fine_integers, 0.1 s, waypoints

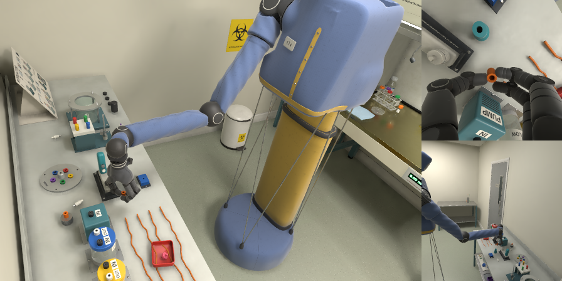R 903 -94 73, -3 5 -100, -50 87 6, 10, tips 0 -18 159, 15 15 160, -15 12 159. Base. Camera 1231 767 1137, -52 -58 -62, -81 57 14
90348,-9406,7259,8073,-30187,-875,958,0,-1838,15868,1517,1494,16005,-1517,1245,15914,0,0,0

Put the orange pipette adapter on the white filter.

90583,-10800,8759,-2029,-31419,-714,551,0,-1599,15768,1517,1178,15909,-1517,1189,15929,-76,15,1
